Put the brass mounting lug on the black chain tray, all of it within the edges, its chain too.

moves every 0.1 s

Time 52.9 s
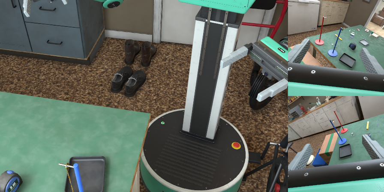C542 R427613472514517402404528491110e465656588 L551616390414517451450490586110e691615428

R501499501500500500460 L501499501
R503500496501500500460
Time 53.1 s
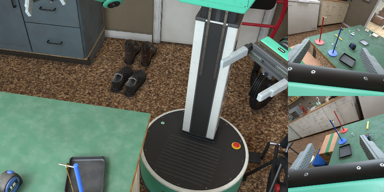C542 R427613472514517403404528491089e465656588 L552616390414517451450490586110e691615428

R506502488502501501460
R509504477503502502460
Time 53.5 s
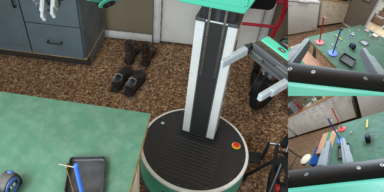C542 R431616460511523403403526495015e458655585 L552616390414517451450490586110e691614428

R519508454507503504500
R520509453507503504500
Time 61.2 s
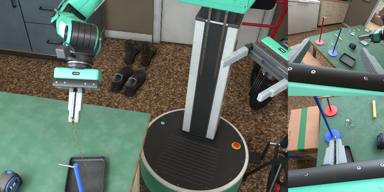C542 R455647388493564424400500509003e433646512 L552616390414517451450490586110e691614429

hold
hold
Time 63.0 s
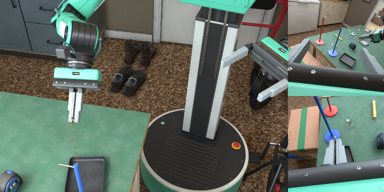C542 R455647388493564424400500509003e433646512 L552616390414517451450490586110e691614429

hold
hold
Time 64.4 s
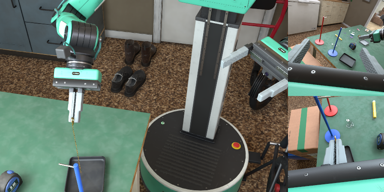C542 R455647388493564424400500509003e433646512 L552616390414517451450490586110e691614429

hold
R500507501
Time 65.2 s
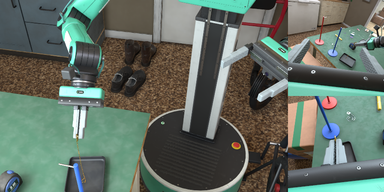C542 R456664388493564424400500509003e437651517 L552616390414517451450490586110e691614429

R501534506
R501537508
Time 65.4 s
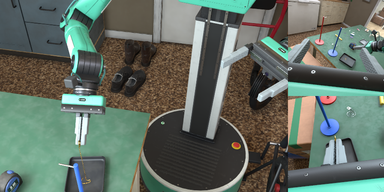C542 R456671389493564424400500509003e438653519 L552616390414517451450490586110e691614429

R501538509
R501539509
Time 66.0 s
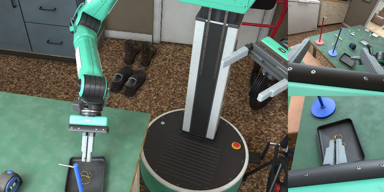C542 R456696394493564424400500509003e444660527 L552616390414517451450490586110e691614429

R501526508
R501519507
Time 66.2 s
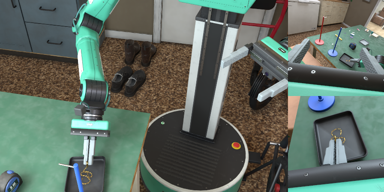C542 R456701395493564424400500509003e446661529 L552616390414517451450490586110e691614429

R500513507e500501503
R500506504
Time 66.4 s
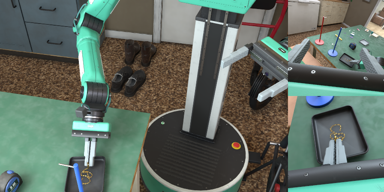C542 R457703396493564424400500509003e447661530 L552616390414517451450490586110e691614429

R500502502
hold
hold
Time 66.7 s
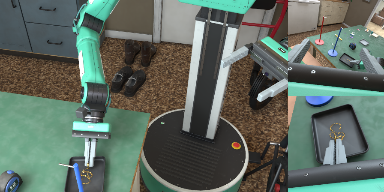C542 R457704397493564424400500509003e447661530 L552616390414517451450490586110e691614428

hold
hold
R500499501500500500529
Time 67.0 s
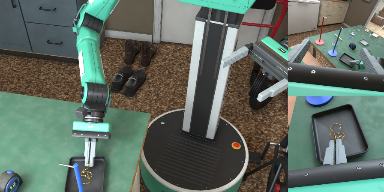C542 R457704397493564424400500509003e447661530 L552616390414517451450490586110e691614429

hold
hold
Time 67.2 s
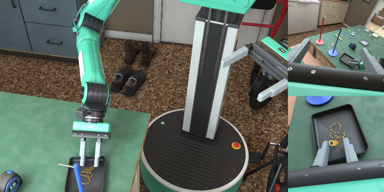C542 R457704397493564424400500509032e447661530 L552616390414517451450490586110e691614429

hold
R500495502
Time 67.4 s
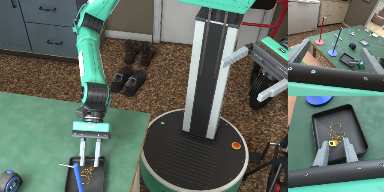C542 R457704397493564424400500509032e447661530 L552616390414517451450490586110e691614429

R500488504
R500478507
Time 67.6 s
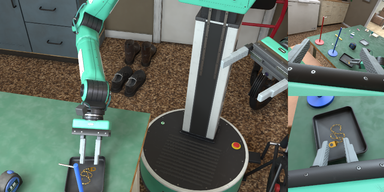C542 R457701398493564424400500509032e446661531 L552616390414517451450490586110e691614429

R500469511
R501463517
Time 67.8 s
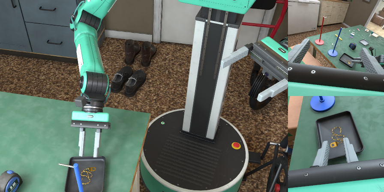C542 R457694400493564424400500509032e444660533 L552616390414517451450490586110e691614429

R501461524
R501461527
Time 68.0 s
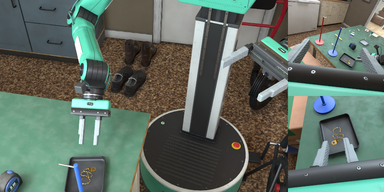C542 R457686405493564424400500509032e441658536 L552616390414517452450490586110e691614429

R502464527e483486518
R501471522
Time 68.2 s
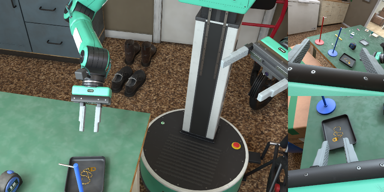C542 R458678411493564424400500509032e438655541 L552616390414517451450490586110e691614429

R501479516
R501488509
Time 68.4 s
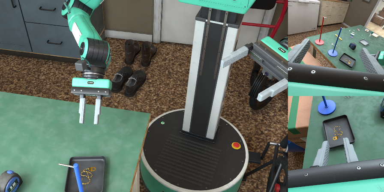C542 R458675414493564424400500509032e435653543 L552616390414517451450490586110e691614428

R500495504
hold
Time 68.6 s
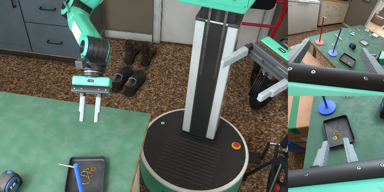C542 R458674414493564424400500509032e435652544 L552616390414517451450490586110e691614428

R500499501
hold
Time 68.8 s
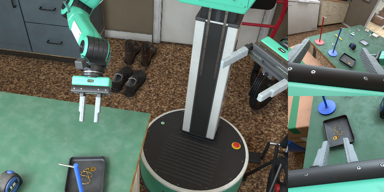C542 R458674414493564424400500509032e435652544 L552616390414517451450490586110e691614428

hold
hold
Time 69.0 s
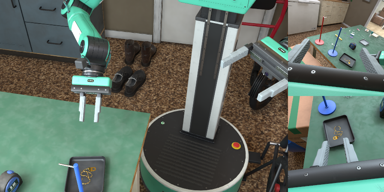C542 R458674414493564424400500509032e435652544 L552616390414517451450490586110e691614428

hold
hold
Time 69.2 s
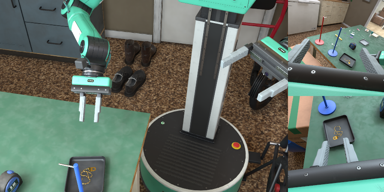C542 R458674414493564424400500509032e435652544 L552616390414517451450490586110e691614428

hold
hold
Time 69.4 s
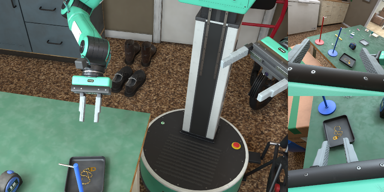C542 R458674414493564424400500509032e435652544 L552616390414517451450490586110e691614428

done
